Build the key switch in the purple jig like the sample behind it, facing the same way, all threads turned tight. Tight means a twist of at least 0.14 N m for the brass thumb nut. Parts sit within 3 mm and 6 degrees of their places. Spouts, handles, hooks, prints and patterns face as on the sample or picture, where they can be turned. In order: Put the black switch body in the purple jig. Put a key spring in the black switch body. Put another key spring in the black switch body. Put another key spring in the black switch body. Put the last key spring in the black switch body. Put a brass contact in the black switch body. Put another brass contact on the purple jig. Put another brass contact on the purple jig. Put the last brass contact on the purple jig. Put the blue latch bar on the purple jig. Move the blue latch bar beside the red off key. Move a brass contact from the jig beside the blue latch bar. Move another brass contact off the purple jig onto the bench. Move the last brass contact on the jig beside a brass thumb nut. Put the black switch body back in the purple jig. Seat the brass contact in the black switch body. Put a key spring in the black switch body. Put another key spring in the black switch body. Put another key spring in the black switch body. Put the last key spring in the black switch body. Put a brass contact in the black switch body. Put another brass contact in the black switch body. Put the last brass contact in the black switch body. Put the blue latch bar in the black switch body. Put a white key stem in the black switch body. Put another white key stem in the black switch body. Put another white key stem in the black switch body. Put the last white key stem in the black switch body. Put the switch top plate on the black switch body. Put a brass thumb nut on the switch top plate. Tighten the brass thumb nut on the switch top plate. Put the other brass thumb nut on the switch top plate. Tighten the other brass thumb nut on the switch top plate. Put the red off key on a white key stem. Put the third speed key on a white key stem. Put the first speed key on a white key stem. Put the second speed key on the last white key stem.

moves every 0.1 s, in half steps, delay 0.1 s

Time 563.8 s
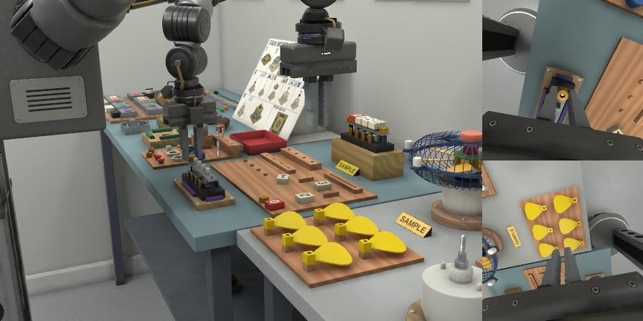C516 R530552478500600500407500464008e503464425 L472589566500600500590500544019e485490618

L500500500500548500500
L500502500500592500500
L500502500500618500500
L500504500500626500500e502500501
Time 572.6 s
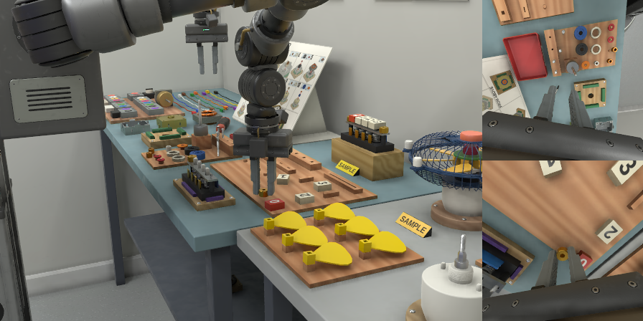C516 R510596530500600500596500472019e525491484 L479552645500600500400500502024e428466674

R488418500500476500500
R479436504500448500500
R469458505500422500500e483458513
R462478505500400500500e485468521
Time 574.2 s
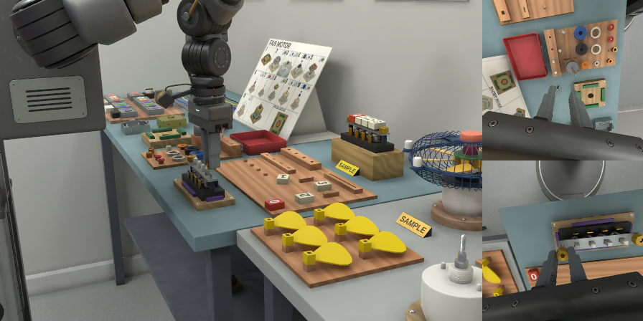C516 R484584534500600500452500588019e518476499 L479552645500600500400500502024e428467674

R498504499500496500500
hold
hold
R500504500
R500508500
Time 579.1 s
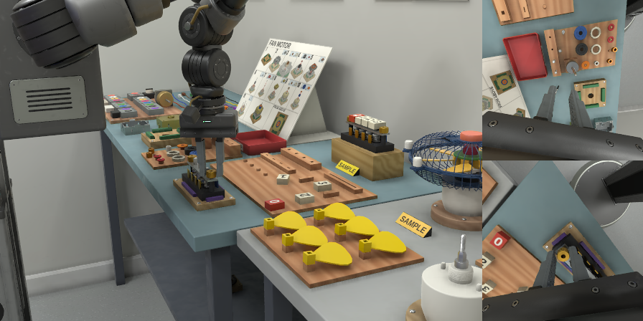C516 R484589534500600500401500513024e518479501 L479552645500600500400500502024e428467674

R497482501500464500500
R500480500500432500500e493478496
R501488498500402500500e499484495
R500498500500382500500e500498500
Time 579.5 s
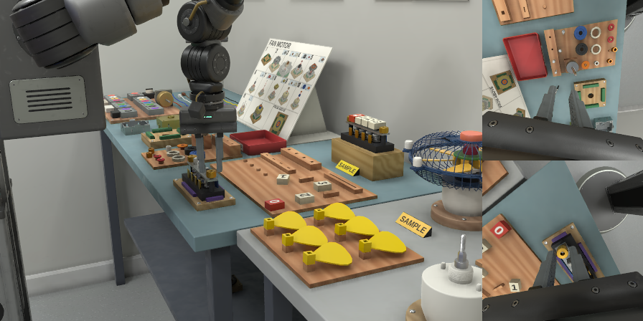C516 R484586534500600500401500489024e517477501 L479552645500600500400500502024e428467674

R500500500500374500500
R500500500500374500500e501502498
R500500500500374500500
R500500500500374500500e500500500
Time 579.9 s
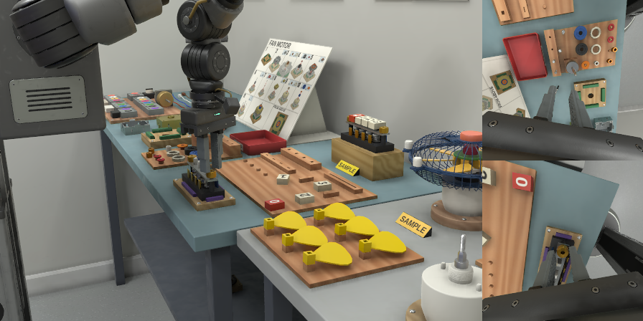C516 R484586534500600500442500419024e517477501 L479552645500600500400500502024e428467674

R500500500500374500500
R500500500500374500500
R500500500500374500500e504500498
R500500500500374500500
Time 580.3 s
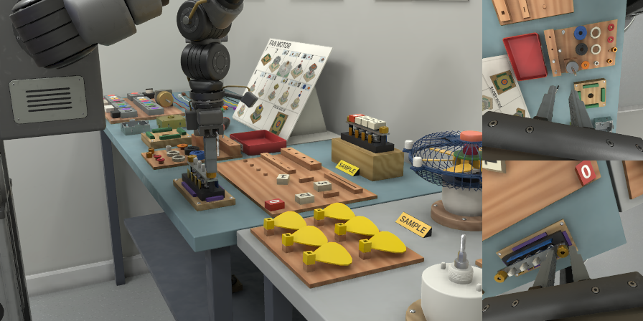C516 R484586534500600500525500403024e518478500 L479552645500600500400500502024e428467674

R500500500500374500500e500498500 L500500500
R498500499500372500500
R501500498500372500500
R500500500500374500500e501498498
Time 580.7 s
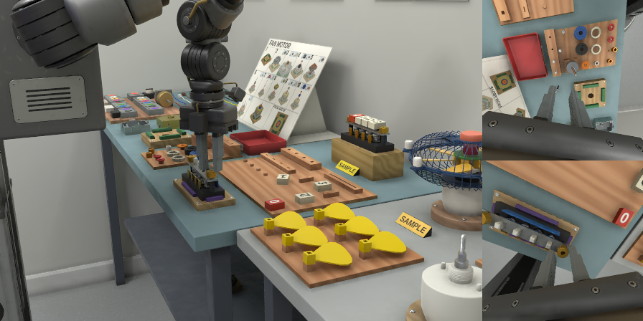C516 R484586534500600500590500457024e518478501 L479552645500600500400500502024e428467674

R500500500500374500500
R500498500500374500500
R498500499500374500500
R500500500500374500500e505502496
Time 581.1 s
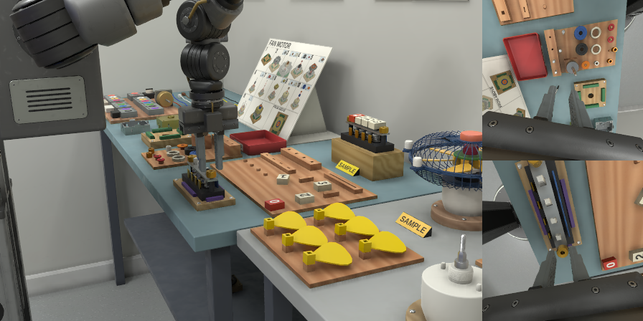C516 R484586534500600500591500542024e518478500 L479552645500600500400500502024e428467674

R500500500500374500500
R500500500500372500500e501496498
R500500500500374500500
R500504500500388500500
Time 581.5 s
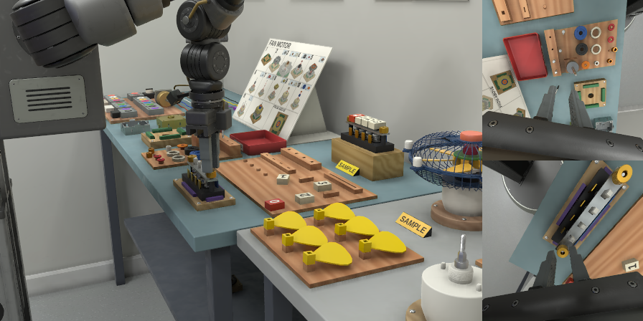C516 R484586534500600500526500597024e518479500 L479552645500600500400500502024e428467674

R500514500500410500500
R500518500500442500500e503514507
R500512500500472500500
hold
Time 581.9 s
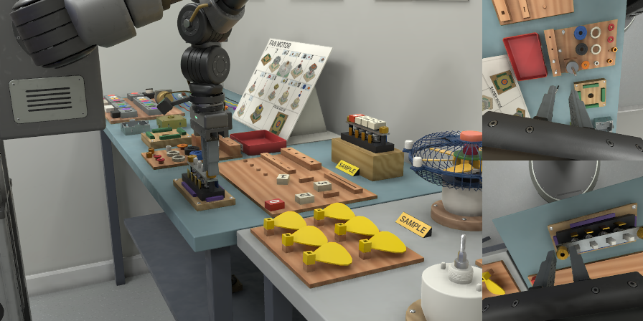C516 R484588534500600500463500593024e519481500 L479552645500600500400500502024e428467674

hold
hold
hold
R501500498500500500476
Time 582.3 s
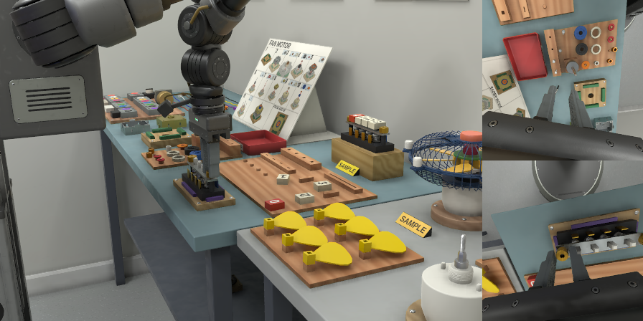C516 R484588534500600500460500592024e519481501 L479552645500600500400500502024e428467674

hold
hold
hold
R498498499500508500500
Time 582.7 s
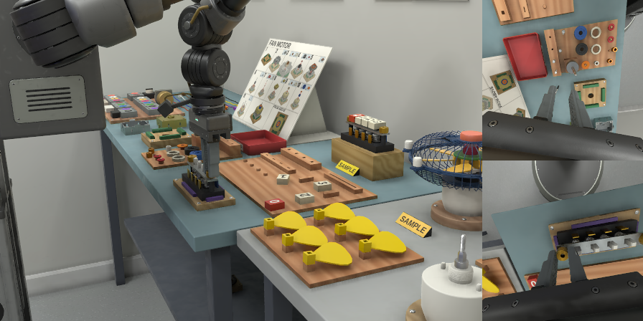C516 R484588534500600500460500592019e519481500 L479552645500600500400500502024e428467674

R498500499500550500500
R500500500500596500500
R500500500499622502500e501498498
R500500500500628500500
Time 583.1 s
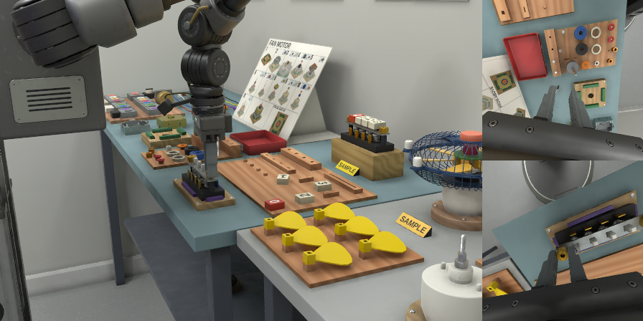C516 R484588534500600500491500600019e519481500 L479552645500600500400500502024e428467674

R500500500500628500500
R500500500500630500500e500498500
R500500500500630500500
R500500500500630500500e495496504
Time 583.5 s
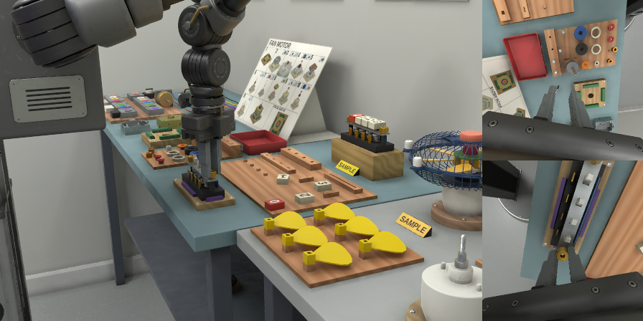C516 R484588534500600500572500569019e519481500 L479552645500600500400500502024e428466674

R498500499500630500500
R500500500500630500500
R500500500500630500500e500498500
R500500500500630500500
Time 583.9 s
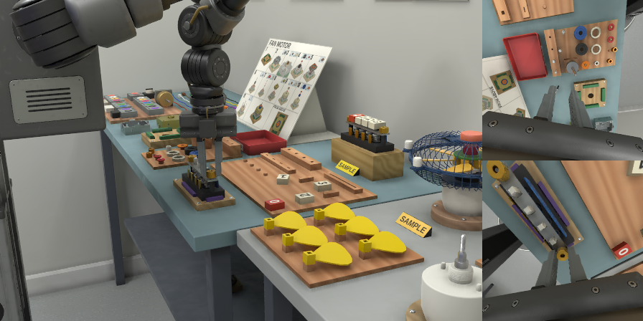C516 R484588534500600500599500487019e519481501 L479552645500600500400500502024e428467674

R500500500500630500500
R500500500500628500500e500498500
R500500500500630500500
R500500500500628500500e498496503
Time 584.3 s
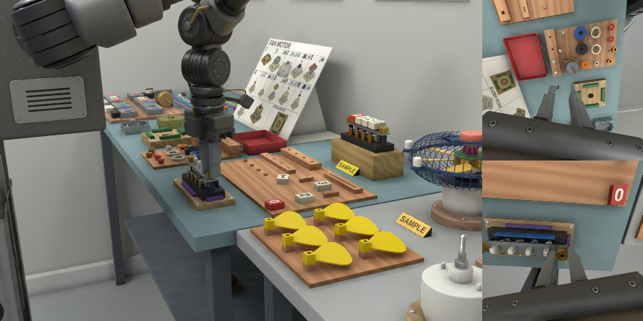C516 R484588534500600500552500414019e519481501 L479552645500600500400500502024e428467674

R500500500500628500500
R498500499500630500500
R498500499500630500500e501498498
R498500499500630500500
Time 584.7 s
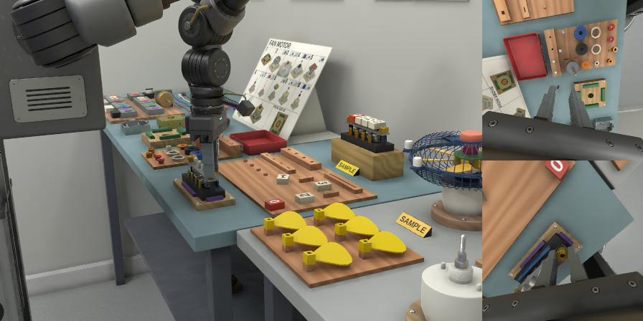C516 R484588534500600500466500406019e519481501 L479552645500600500400500502024e428466674

R500500500500630500500e500496500
R500500500500630500500
R500500500500630500500e500496500
R500500500500622500500
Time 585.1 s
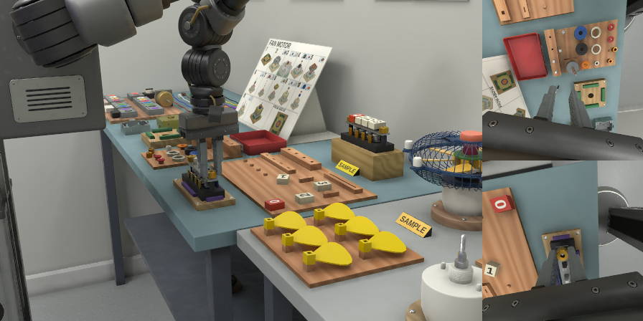C516 R484588534500600500405500468019e519480501 L479552645500600500400500502024e428466674

R500500500500580500500
R500500500500534500500
hold
hold
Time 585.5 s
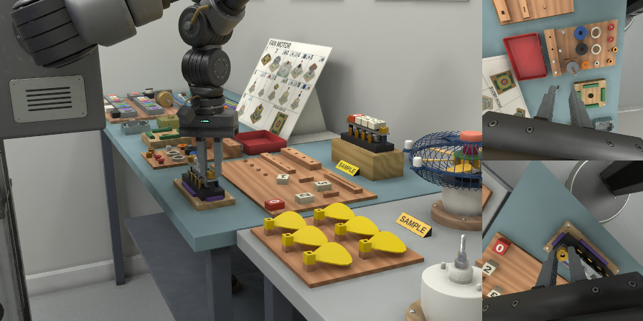C516 R484589534500600500403500525019e519480501 L479552645500600500400500502024e428466674

hold
R500500500500500500510
R500500500500500500505
hold
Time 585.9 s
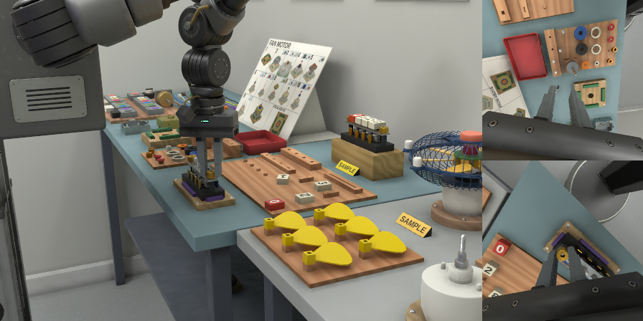C516 R484589534500600500403500526025e519480501 L479552645500600500400500502024e428466674

hold
hold
hold
R498494499500486500500
R498484499500462500500e496480495
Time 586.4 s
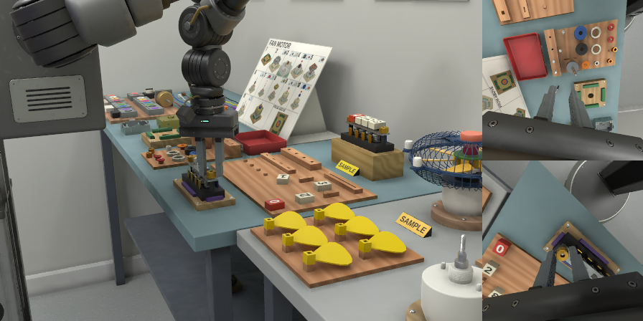C516 R484589534500600500403500525024e519480501 L479552645500600500400500502024e428466674

R500480500500430500500e494478494
R500486500500400500500e496486495
R500496500500380500500e502498497
R501500498500372500500
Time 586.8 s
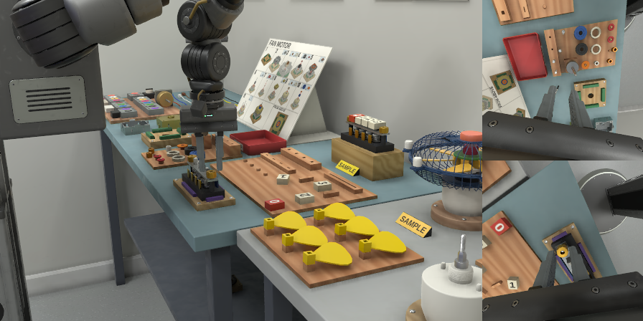C516 R484586534500600500402500482024e518477500 L479552645500600500400500502024e428467674

R500500500500370500500e504502498
R500500500500370500500
R500500500501372498500e500498500
R500500500500370500500
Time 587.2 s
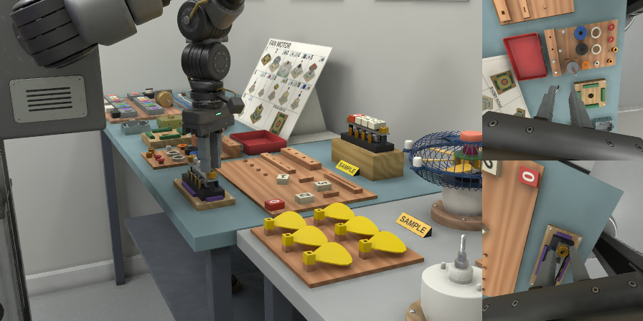C516 R484586534500600500451500413024e518478500 L479552645500600500400500502024e428467674

R500500500500370500500
R500500500500370500500e501500498
R500500500502372501500
R500500500500372500500
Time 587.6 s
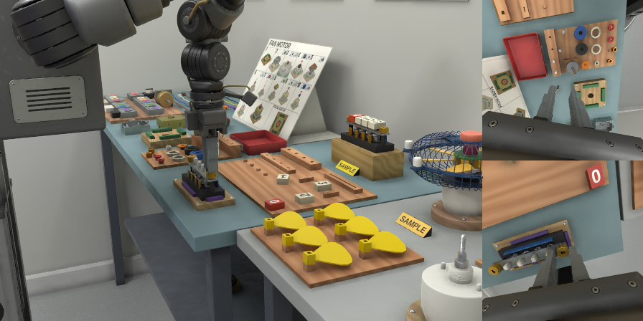C516 R484586534500600500538500408024e518479500 L479552645500600500400500502024e428467674

R498500499500372500500e503500499
R498500499501370498500
R500500500500370500500
R500500500500370500500e501500498
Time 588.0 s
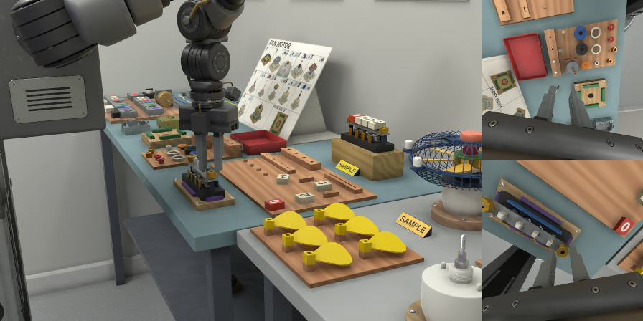C516 R484586534500600500596500471024e519479500 L479552645500600500400500502024e428466674

R501500498500372500500
R501500498500370500500
R500500500500372500500e501500498
R500500500500370500500
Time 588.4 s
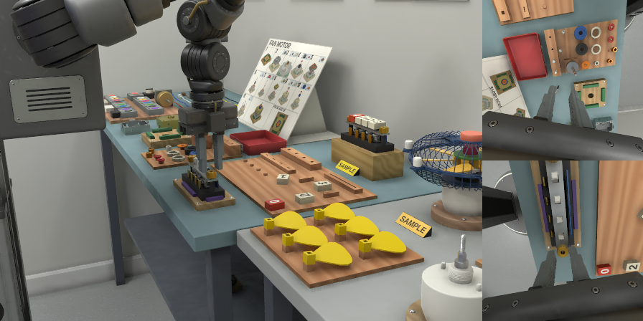C516 R484586534500600500583500556024e519479500 L479552645500600500400500502024e428467674

R500500500500370500500
R500498500500370500500e501500498
R500506500500384500500
R498516499500408500500
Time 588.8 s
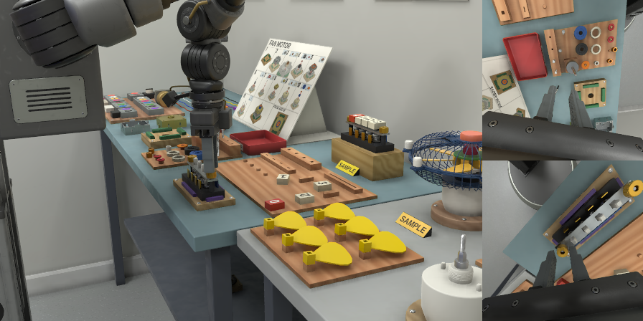C516 R484586534500600500507500600024e519480499 L479552645500600500400500502024e428467674

R498518499500442500500
R500510500500472500500
hold
hold
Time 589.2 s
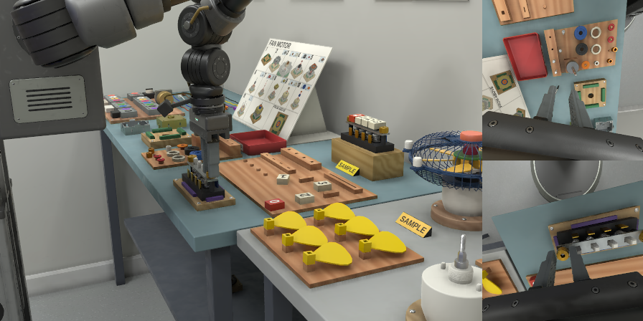C516 R484588534500600500462500593024e520483500 L479552645500600500400500502024e428467674

hold
R500500500500500500476
hold
hold
hold
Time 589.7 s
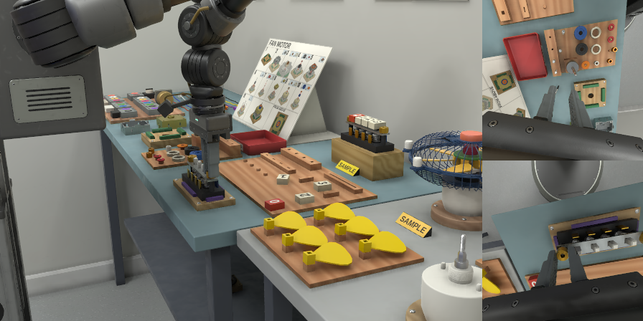C516 R484588534500600500461500592019e520483500 L479552645500600500400500502024e428467674

hold
hold
R500500500500528500500
R500500500500576500500e500496500
R500500500500612500500
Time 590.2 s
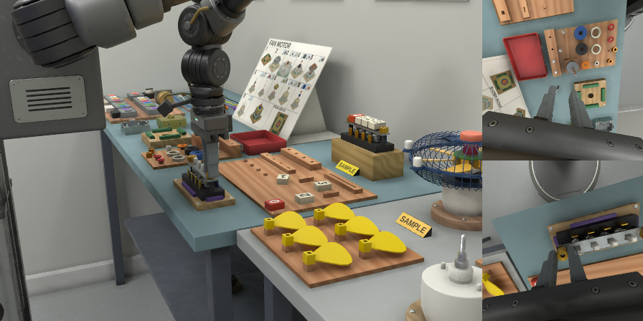C516 R484588534500600500474500596019e520483500 L479552645500600500400500502024e428467674

R500500500500626500500e499496502
R500502500500628500500
R500502500500628500500e499496502
R500502500500630500500
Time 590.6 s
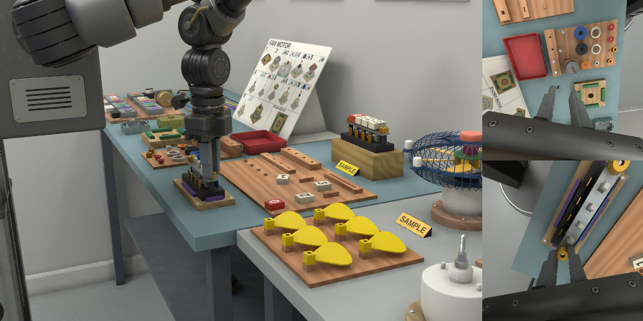C516 R484588534500600500556500583019e520482500 L479552645500600500400500502024e428466674

R500502500500630500500
R500502500500630500500e500500500
R500502500500630500500
R500502500500630500500
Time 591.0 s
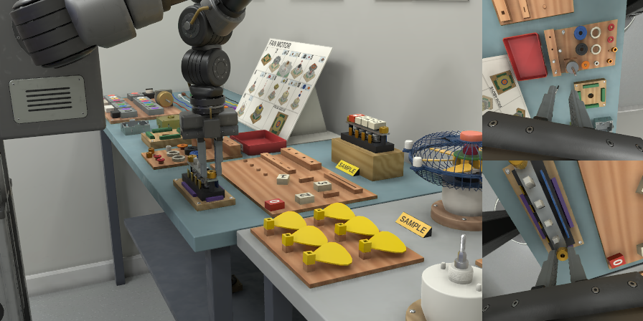C516 R484588534500600500600500508019e519482500 L479552645500600500400500502024e428467674

R500502500500630500500e500498500
R500502500500630500500
R500502500500630500500
R500502500500630500500e499500502
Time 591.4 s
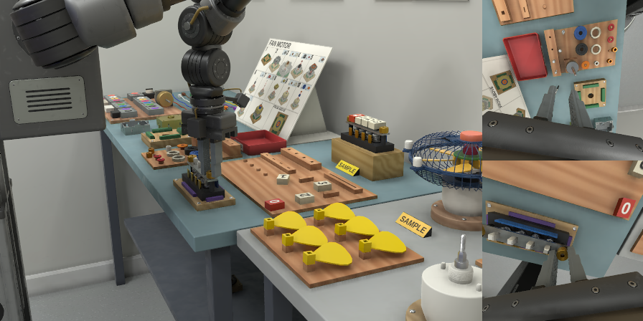C516 R484589534500600500569500427019e519482501 L479552645500600500400500502024e428467674

R500502500500630500500
R500502500500628500500
R500502500500630500500e503498499
R500502500500630500500
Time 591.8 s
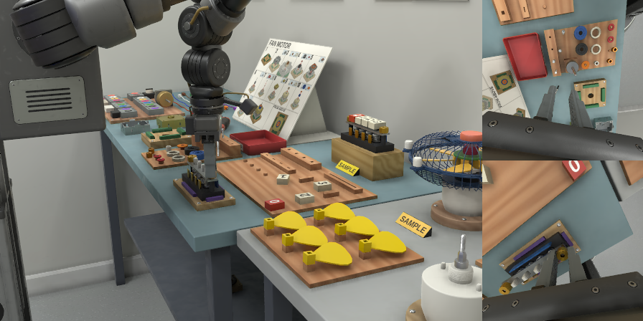C516 R484589534500600500486500401019e519482500 L479552645500600500400500502024e428467674

R500502500500630500500
R500502500500630500500e500498500
R500502500500630500500
R500502500500630500500
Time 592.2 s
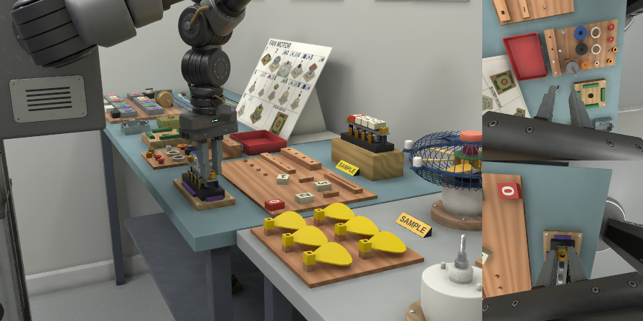C516 R484589534500600500414500449019e519481501 L479552645500600500400500502024e428466674

R500502500500630500500e500500500
R500502500500602500500
R500502500500554500500
R500502500500518500500
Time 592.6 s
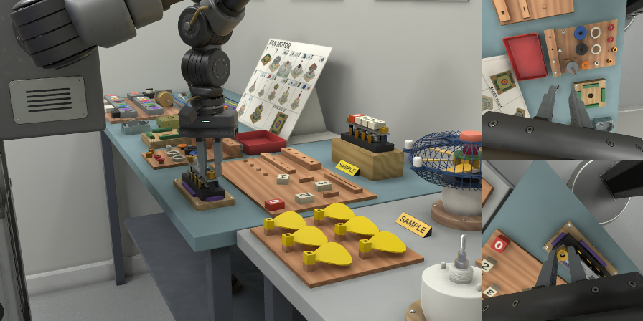C516 R484589534500600500403500524019e519481501 L479552645500600500400500502024e428467674

hold
hold
R500500500500498500510
R500500500500498500505
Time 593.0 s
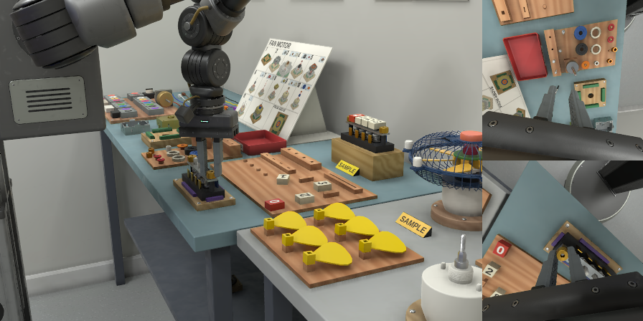C516 R484589534500600500404500527019e519481501 L479552645500600500400500502024e428467674

hold
hold
R498498499500496500500
R498488499500478500500
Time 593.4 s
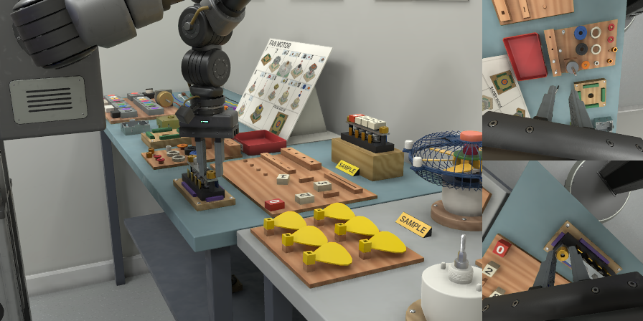C516 R484589534500600500404500527024e519481501 L479552645500600500400500502024e428467674

R501478498500452500500
R501482498500420500500e497482493
R500492500500398500500e498492499
R500500500500386500500e499498502
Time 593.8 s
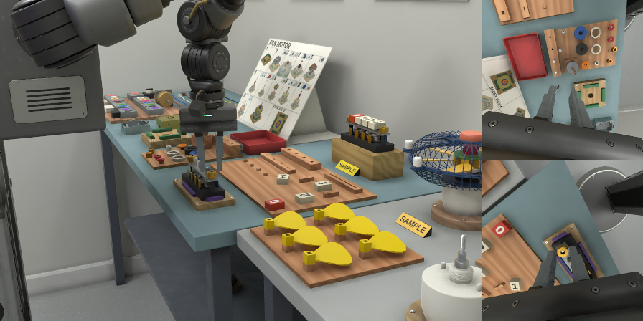C516 R484586534500600500401500487024e518479500 L479552645500600500400500502024e428467674

R500500500500382500500
R500500500500380500500
R500500500500382500500
R500500500500380500500e500500500
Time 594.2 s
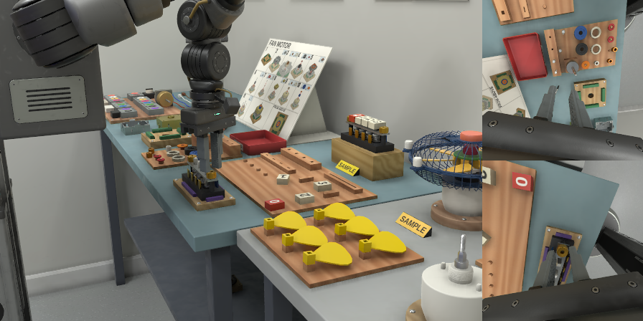C516 R484586534500600500442500419024e519479500 L479552645500600500400500502024e428467674

R500500500500380500500
R500500500500380500500
R500500500500382500500e504500498
R500500500500382500500
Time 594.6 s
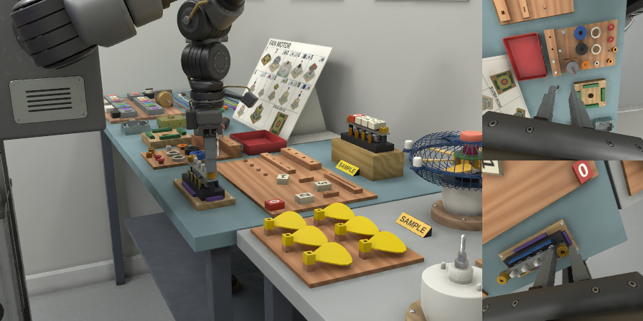C516 R484586534500600500520500402024e519479499 L479552645500600500400500502024e428467674

R498500499501382498500
R498500499502380501500e498500499
R500500500500380500500
R502500501500382500500
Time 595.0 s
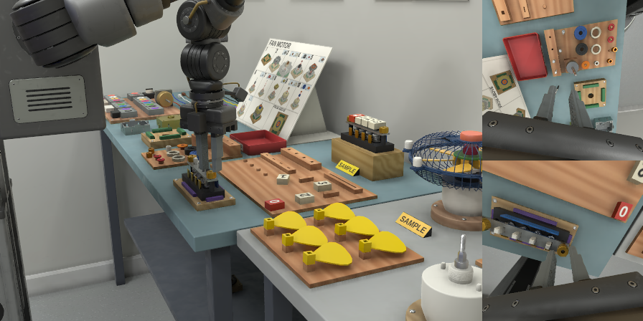C516 R484586534500600500586500448024e519480499 L479552645500600500400500502024e428467674

R500500500500380500500
R501500498500382500500e502502497
R499500497500382500500
R498500499500380500500e500498500
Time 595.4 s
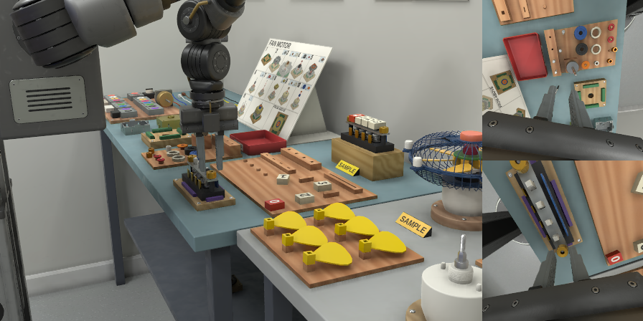C516 R484586534500600500596500527024e519480499 L479552645500600500400500502024e428467674

R499500502500380500500
R500500500500380500500
R500500500500382500500e501500498
R500500500500380500500
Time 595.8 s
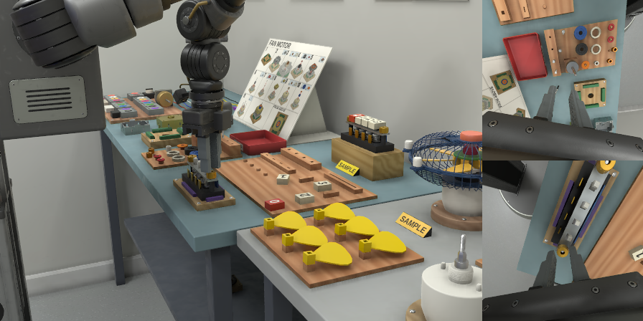C516 R484586534500600500545500589024e519481499 L479552645500600500400500502024e428467674

R500500500500384500500
R500510500500404500500
R500520500500428500500e502518508
R500518500500460500500
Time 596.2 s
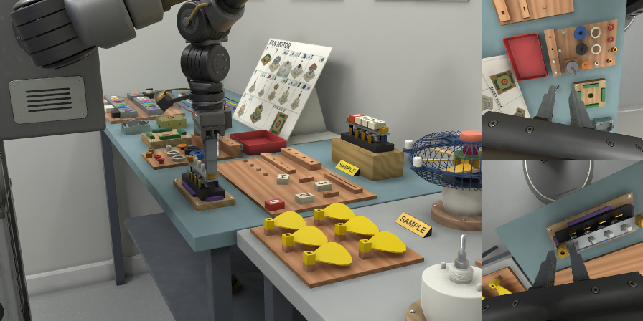C516 R484587534500600500475500597024e520482499 L479552645500600500400500502024e428467674

R500508500500484500500
hold
hold
hold
R501500498500500500476
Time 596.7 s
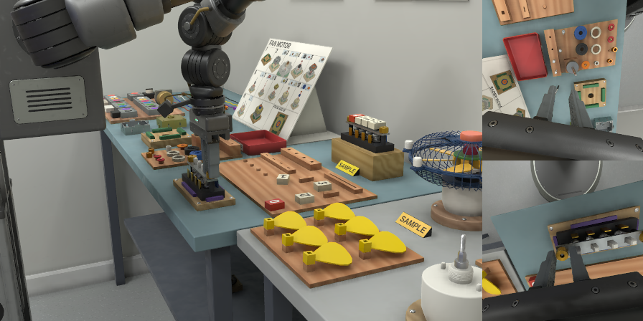C516 R484589534500600500463500593024e520483500 L479552645500600500400500502024e428467674

hold
R498500499
hold
hold
hold
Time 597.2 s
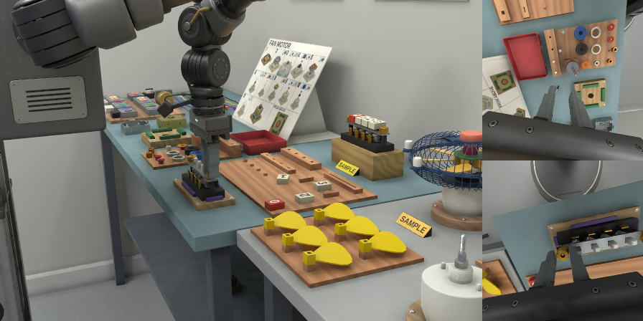C516 R484589534500600500463500593024e520483500 L479552645500600500400500502024e428467674

hold
hold
R500500500500508500500
R500500500500550500500
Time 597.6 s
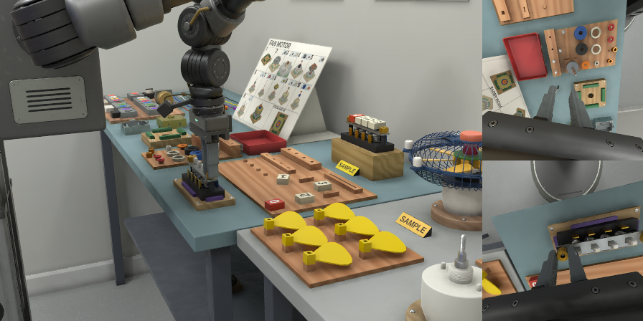C516 R484589534500600500463500593018e520483500 L479552645500600500400500502024e428467674

R500500500500596500500
R500500500500622500500e499498502
R500500500500628500500
R500500500500630500500
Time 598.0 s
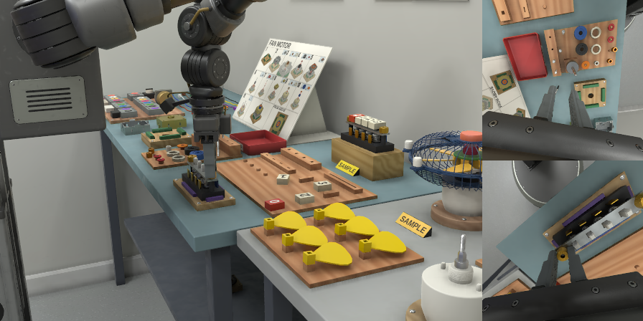C516 R484589534500600500516500599018e520484500 L479552645500600500400500502024e428467674

R501502498500630500500e500498500
R501502498500630500500
R501502498500628500500
R500502500500630500500e499500502
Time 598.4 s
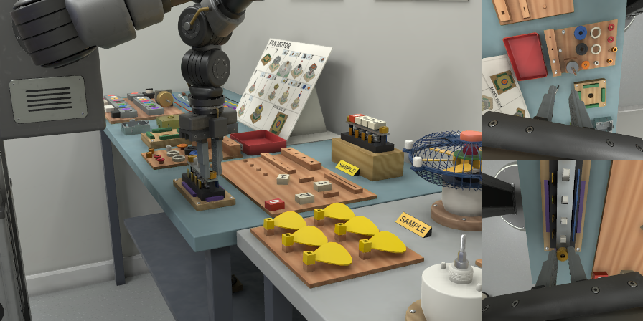C516 R484589534500600500587500549018e520483500 L479552645500600500400500502024e428467674

R500502500500628500500
R500502500500628500500
R498500499500628500500e499498502
R498502499500630500500
